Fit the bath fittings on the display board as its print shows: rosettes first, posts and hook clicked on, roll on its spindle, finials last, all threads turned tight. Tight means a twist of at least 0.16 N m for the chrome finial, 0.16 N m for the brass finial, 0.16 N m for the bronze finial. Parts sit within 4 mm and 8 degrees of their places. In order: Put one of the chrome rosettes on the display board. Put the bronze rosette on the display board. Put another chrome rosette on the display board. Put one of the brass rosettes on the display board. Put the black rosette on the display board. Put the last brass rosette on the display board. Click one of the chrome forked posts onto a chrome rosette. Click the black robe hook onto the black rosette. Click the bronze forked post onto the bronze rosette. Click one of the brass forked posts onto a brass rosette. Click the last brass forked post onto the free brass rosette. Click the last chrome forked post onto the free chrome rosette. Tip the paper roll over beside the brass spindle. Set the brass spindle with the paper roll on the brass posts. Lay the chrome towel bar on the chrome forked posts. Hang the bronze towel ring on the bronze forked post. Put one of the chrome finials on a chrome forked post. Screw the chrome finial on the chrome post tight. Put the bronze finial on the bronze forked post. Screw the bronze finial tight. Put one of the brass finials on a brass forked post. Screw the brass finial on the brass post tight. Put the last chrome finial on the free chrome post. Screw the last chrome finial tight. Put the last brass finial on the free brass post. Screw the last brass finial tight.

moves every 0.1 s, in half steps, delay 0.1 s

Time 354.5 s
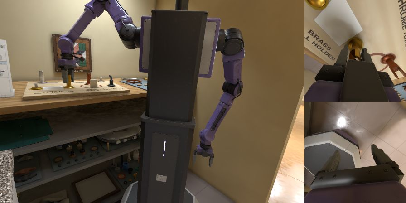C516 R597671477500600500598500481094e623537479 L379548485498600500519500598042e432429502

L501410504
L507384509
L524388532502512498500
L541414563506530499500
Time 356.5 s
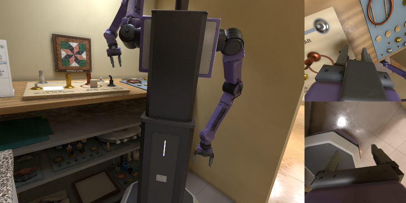C516 R597671477500600500598500481094e623537479 L441524551517596522598482500042e476414499

L646500564516568498500e517500492
L649500558516568498500e515500496
L650500552516566498500e516502500
L651500548516566498500e518504505
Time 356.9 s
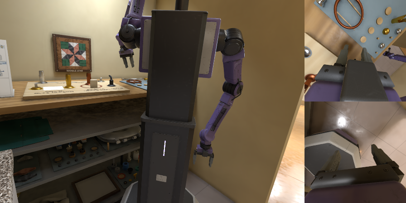C516 R597671477500600500598500481094e623537479 L466524562527594522590484459042e480414498

L653500545516566498500e519508511
L653500543517566496500e518510515
L653500543517566496500e511512522
L653500543517564496500
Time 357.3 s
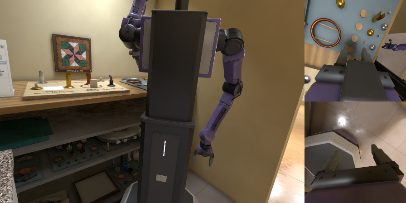C516 R597671477500600500598500481094e623537479 L487524568533592519573488432042e483415499

L653498543516564498500
L654498541514564498500
L650504540514566498500
L644514537516568498500e533542549
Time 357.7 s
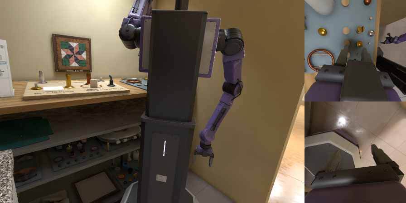C516 R597671477500600500598500481094e623537479 L514524575540591512540494409042e487420505

L621536532514556498500e533548553
L587562525510536497500e529552553
L552572516e517546549
L525566508503506496500e507536537
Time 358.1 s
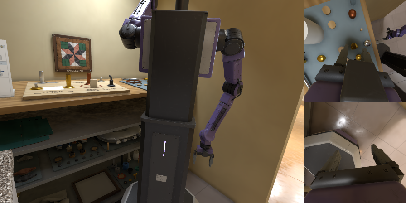C516 R597671477500600500598500481094e623537479 L530532579542590507516500401042e493427514

L509546505
L502530502
L500518500
hold
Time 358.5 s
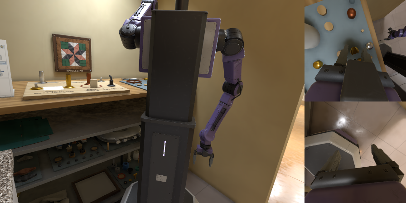C516 R597671477500600500598500481094e623537479 L531538580544590507516500401042e492431517

hold
hold
L500504500
L506520499
L510538497
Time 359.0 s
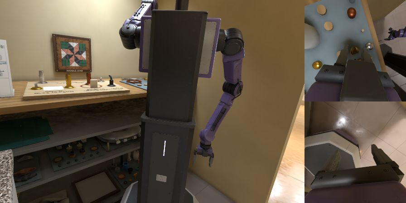C516 R597671477500600500598500481094e623537479 L531538580544590507516500401042e492431517

L510558497
L506566501
L502566500
L500560500
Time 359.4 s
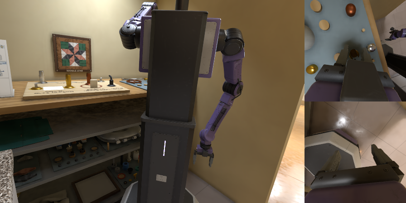C516 R597671477500600500598500481094e623537479 L532546580544590507516500401042e493435521

L500542500
hold
hold
L500502498500500502460
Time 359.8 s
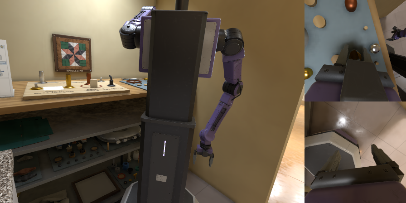C516 R597671477500600500598500481094e623537479 L532553580544590507516500401042e492439525

L500502498500500502460
L500502500500500500460
L500502500
L500498500
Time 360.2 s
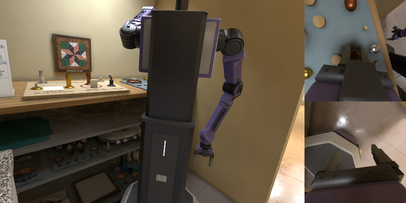C516 R597671477500600500598500481094e623537479 L532553580543590507516500401030e492439525

L500478500e508484485
L500456500e510470473
L502438500e509462467
L502436498
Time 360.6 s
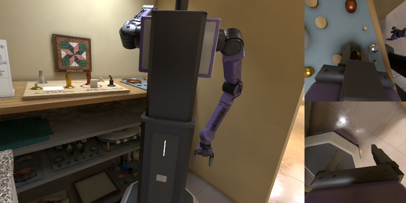C516 R597671477500600500598500481094e623537479 L532547580544590507516500401030e493436522

L500454500
L498476500
L498492502
hold
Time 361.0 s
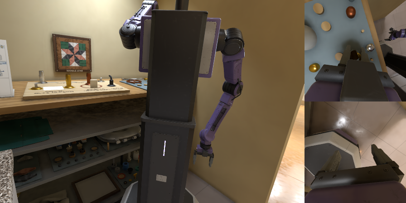C516 R597671477500600500598500481094e623537479 L532542580544590507516500401030e493433519

hold
hold
B500500505
B500500519
L498502500 B500500538
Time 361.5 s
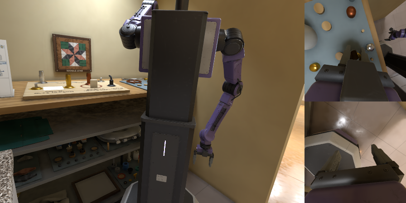C516 R597671478500600500598500482094e623537479 L531541580543590507517500401030e493433519

R498502502 B500500551
L494502499500500500500 B500500551
B500500539
B500500519
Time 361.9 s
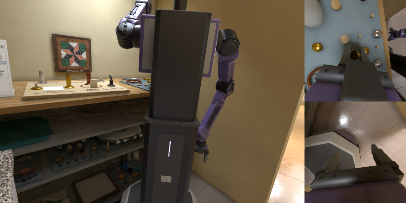C516 R591671487500600500600500495094e617537490 L512542579542590513530500405030e483433514

L504500499
R502504498 L506500499
hold
hold
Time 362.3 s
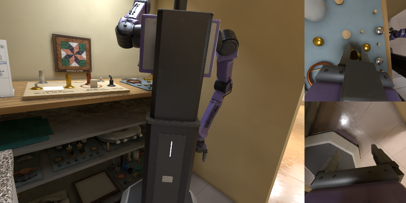C516 R590671488500600500600500497094e615537493 L510541579542590514531500405030e481433512

hold
hold
hold
L498470500500488500500
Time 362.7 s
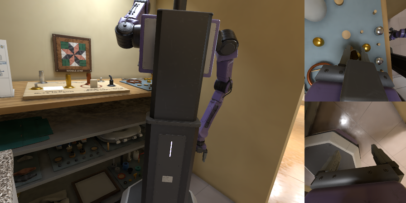C516 R590671487500600500600500497094e615537493 L510541579542590514531500405030e481433512

L488440498500474500500
L461412488500454500500
L431408476498440500500e509428412
L401422461498432500500e501432409
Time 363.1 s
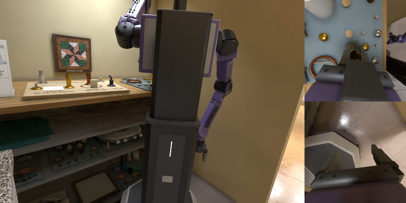C516 R590672487500600500600500497094e615537493 L506530577538590522549500413030e482425504

L377446454498432500500e494442416
L364468448498436500500e482454429
L358484447498438500500e476462442
L356494445498440500500e473470450
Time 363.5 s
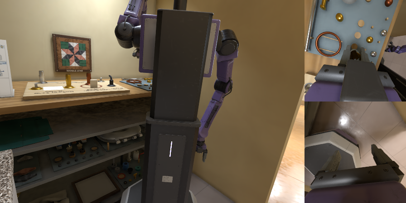C516 R590671487500600500600500497094e615537493 L489523571530590532574499433030e481418494

L355500442498442500500e472476457
L355502440500444500500e473480464
L355504440498444502500e474484468
L355504438498444502500e477488474
